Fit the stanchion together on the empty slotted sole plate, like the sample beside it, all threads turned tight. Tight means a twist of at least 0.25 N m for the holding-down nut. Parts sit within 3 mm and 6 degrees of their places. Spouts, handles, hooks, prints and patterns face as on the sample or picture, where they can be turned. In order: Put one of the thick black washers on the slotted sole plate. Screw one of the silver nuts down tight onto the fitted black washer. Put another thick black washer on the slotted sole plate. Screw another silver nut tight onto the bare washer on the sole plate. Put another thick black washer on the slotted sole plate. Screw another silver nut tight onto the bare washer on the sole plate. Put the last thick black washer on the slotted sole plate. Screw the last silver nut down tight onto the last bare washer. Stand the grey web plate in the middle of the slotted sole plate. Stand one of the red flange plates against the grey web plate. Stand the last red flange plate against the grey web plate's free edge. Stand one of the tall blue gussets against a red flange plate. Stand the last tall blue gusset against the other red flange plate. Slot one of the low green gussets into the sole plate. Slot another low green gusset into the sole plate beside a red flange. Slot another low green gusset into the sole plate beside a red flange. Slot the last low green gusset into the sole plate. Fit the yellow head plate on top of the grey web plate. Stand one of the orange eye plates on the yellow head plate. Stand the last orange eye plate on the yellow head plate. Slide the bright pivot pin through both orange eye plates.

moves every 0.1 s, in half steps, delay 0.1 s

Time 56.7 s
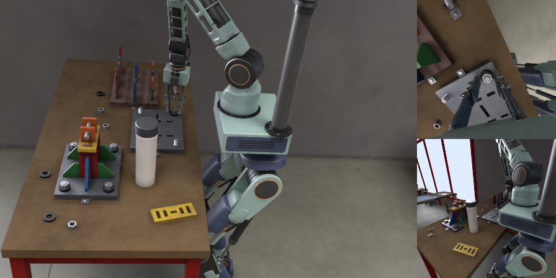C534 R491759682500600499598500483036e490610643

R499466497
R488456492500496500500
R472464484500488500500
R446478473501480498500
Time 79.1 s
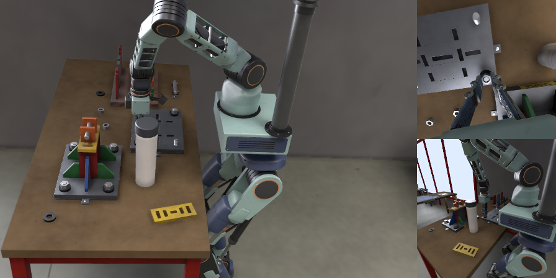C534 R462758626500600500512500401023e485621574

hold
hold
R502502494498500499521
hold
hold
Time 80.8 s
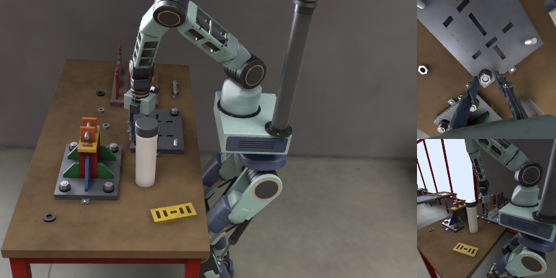C534 R462758625501600500597499474044e485615581

R499500502500394500500
R500500500500392500500
R500498500500392500500e504482538
R502498501500394500500
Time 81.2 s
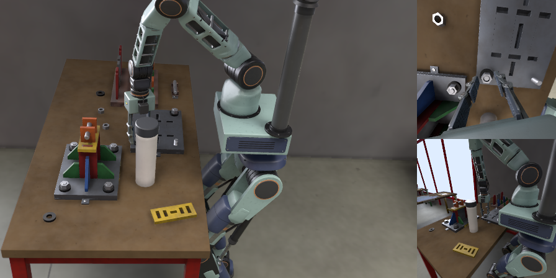C534 R462758625501600500586499552044e485611589

R500500500500394500500
R499500502500392500500e503486540
R499498502500392500500
R500500500500394500500
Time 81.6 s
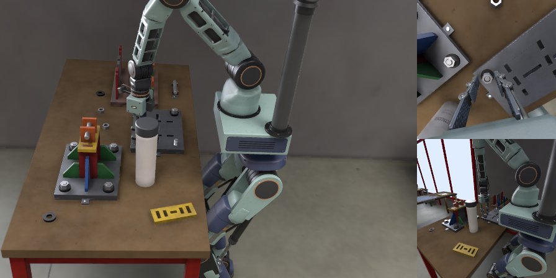C534 R462758625501600501522499598044e486608598

R500500500500392500500
R500500500500392500500
R500498500500394500500e504494531
R500498500500394500500
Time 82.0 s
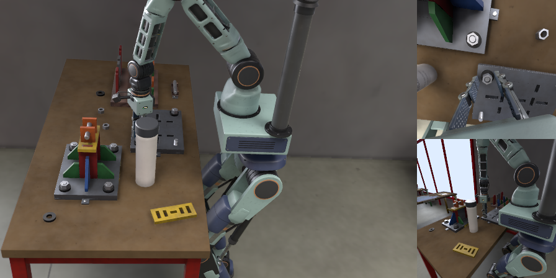C534 R462758625500600500445500583044e487605607

R500500500501394498500
R501500503501392498500
R500500500500394500500
R500498500500392500500
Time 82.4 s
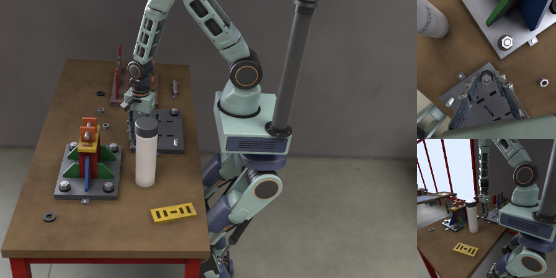C534 R462758625501600501402500518044e488604613

R500498500500394500500
R500500500500420500500
R500500500500460500500
R500500500
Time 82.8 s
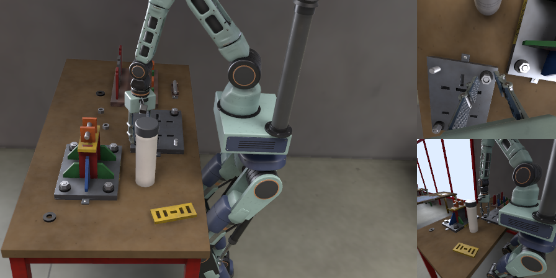C534 R462757625500600500415500447044e489604620

hold
R500500500500502500469
R500500500
hold
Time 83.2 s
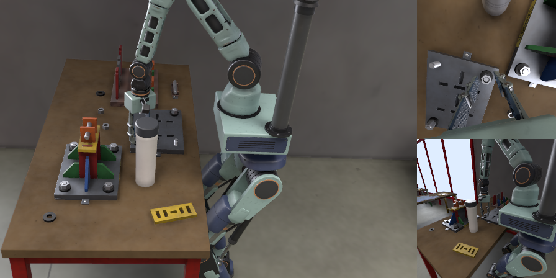C534 R462757625500600500418500443043e489604620

hold
hold
hold
hold
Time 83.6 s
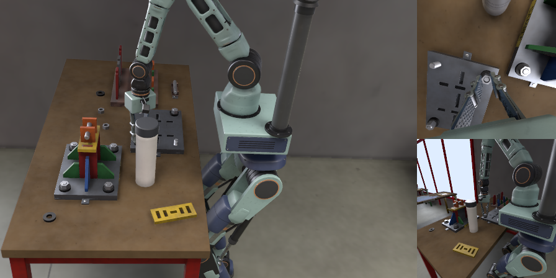C534 R462757625500600500418500443023e489604620

hold
R498500499500524500500
R498500499500568500500e498502477
R498500499500598500500
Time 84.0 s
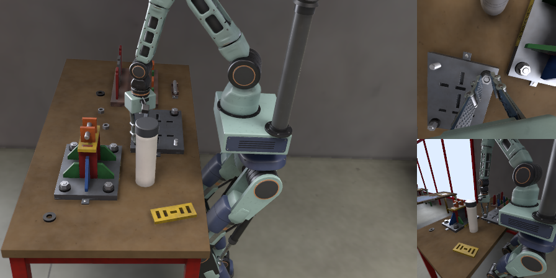C534 R462757625500600500414500449023e489604620

R500500500500606500500
R500500500499608502500e494502468
R500500500499606502500
R501500498500608500500
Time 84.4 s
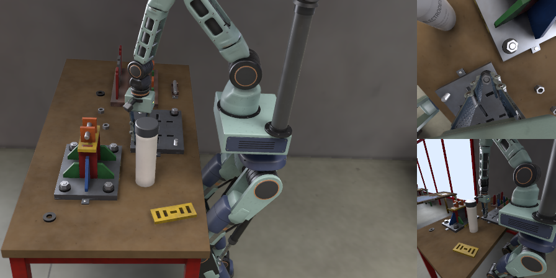C534 R462757625501600500403500523023e488604613

R501500498499610502500
R501500498499606502500
R502500497500608500500
R502500497500606500500e496510457
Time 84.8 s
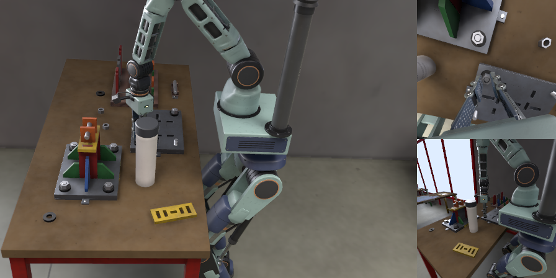C534 R462757625501600500450500587023e487606606

R502500497500608500500
R503500495500606500500
R503500495500608500500e497512456
R503500495500608500500
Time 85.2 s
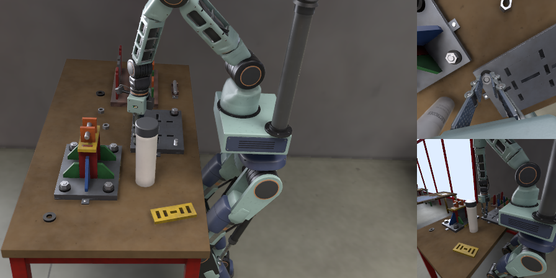C534 R461758626501600500528500596023e486608597

R504500493500608500500
R503500492500608500500e501518453
R503500492500608500500e500520452
R503500492500608500500e499518457
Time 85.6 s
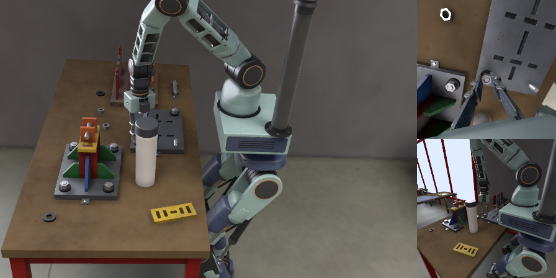C534 R462758626501600500589499545023e485612588

R503500492500608500500e500518462
R501500491500606500500e502518463
R501500491500606500500e501520465
R501500491500606500500e503518466
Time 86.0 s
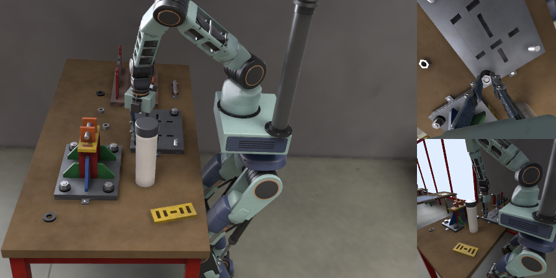C534 R462758626501600500594499466023e485616580

R501500491500608500500e503520466
R501500491500610500500
R500500493500608500500
R500500493500584500500
